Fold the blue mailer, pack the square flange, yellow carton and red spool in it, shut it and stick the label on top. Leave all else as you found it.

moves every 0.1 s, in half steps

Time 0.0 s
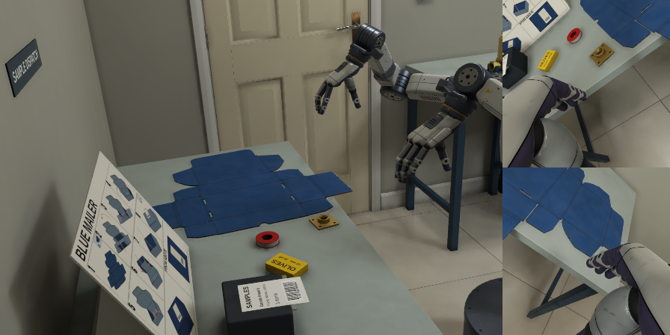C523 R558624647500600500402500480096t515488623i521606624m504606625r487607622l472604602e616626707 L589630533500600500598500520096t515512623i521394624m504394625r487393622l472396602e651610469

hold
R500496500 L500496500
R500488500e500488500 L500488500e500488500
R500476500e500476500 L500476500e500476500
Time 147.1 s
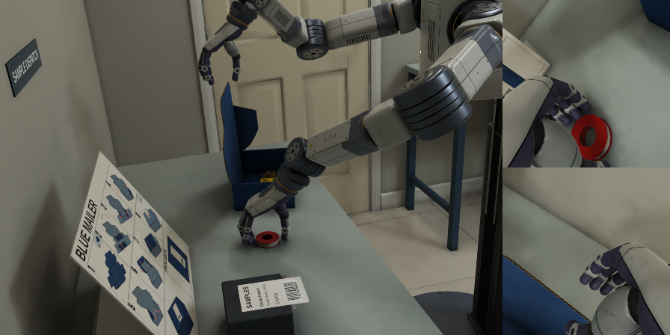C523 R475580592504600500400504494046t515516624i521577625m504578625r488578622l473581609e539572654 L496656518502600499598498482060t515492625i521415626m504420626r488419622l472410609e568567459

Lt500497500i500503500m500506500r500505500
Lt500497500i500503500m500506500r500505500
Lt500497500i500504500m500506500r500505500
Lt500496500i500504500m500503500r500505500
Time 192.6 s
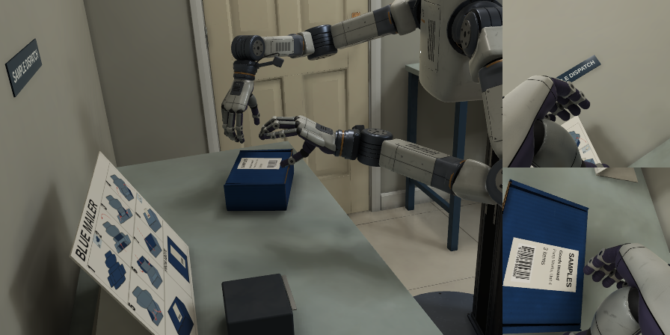C523 R489619607513597520446524419074t515503624i521592625m504592625r488591622l473591609e549578678 L505610537413547513546588493072t515497624i521410625m504410626r487410622l473409609e611610464

R526452594i500498500e537470576 Ll500498499
R529464602
R530478603
R527486598
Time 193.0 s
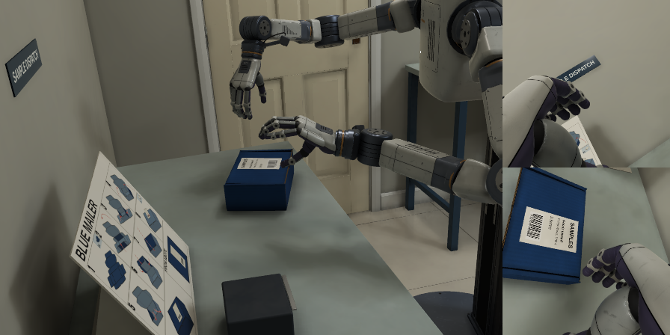C523 R495611628513597520446524419073t515503624i521590625m504591625r488591622l473590609e558573694 L505610537413547513546588493073t515497624i521410625m504409626r487409621l473410609e611610464

R517492562
hold
hold
hold
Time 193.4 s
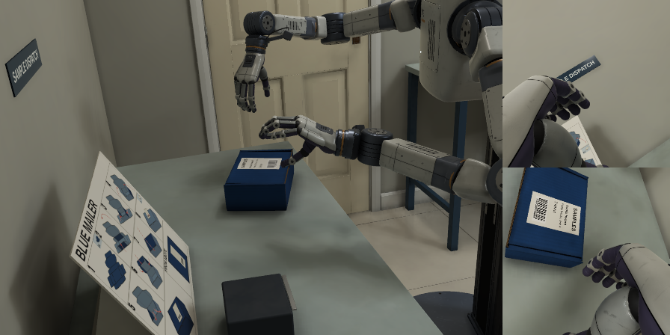C523 R497610636513597520446524419073t515503624i521590625m504591625r488591622l473590609e563573699 L505610537413547513547588493073t515497624i521410625m504409626r487409621l473410609e611610464

R500502500
hold
L501500502
R501500502
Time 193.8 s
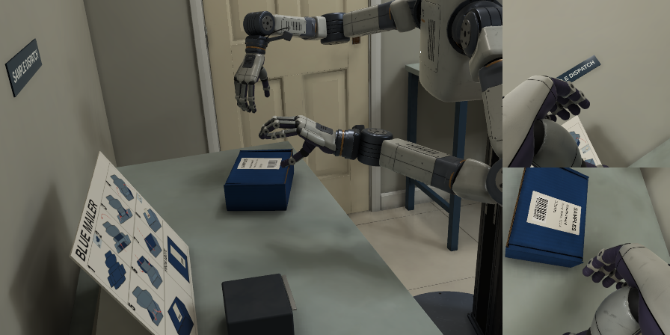C523 R497610637513597520446524419073t515503624i521590625m504591625r488591622l473590609e563573699 L505610537413547513546588493073t515497624i521410625m504409626r487409621l473410609e611611464

L502500499
hold
hold
hold
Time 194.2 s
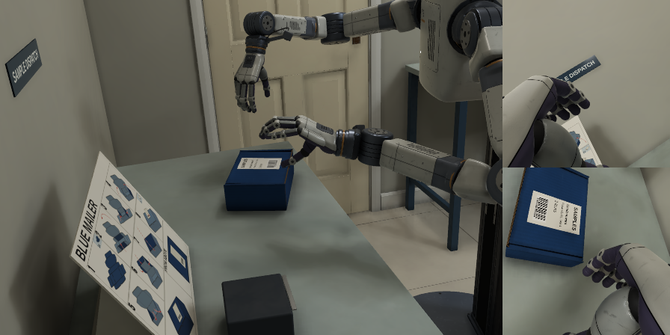C523 R497610637513597520446524419073t515503624i521590625m504591625r488591622l473590609e563573699 L506610537413547513546588493073t515497624i521410625m504409626r487409621l473410609e611610464

hold
hold
hold
hold
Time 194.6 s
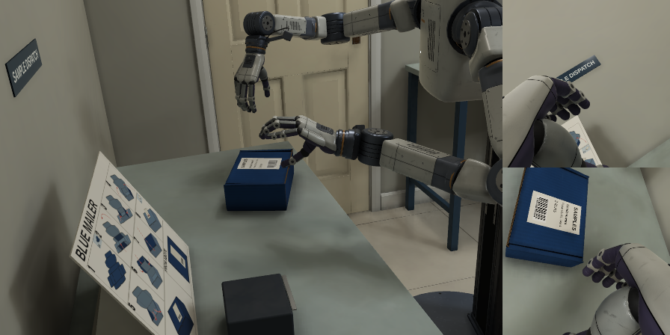C523 R497610637513597520446524419073t515503624i521590625m504591625r488591622l473590609e563573699 L506610537413547513547588493073t515497624i521410625m504409626r487409621l473410609e611610464

hold
hold
hold
hold
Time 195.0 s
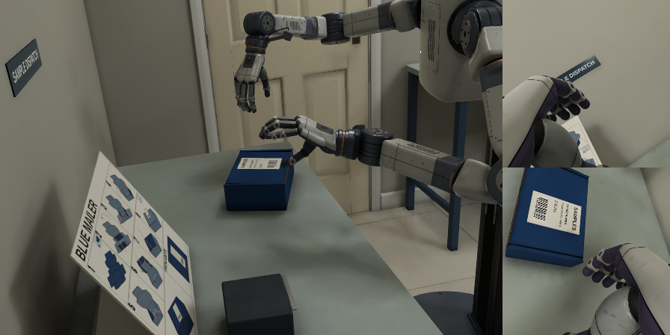C523 R497610637513597520446524419073t515503624i521590625m504591625r488591622l473590609e563573699 L506610537413547513547588493073t515497624i521410625m504409626r487409621l473410609e611610464

done
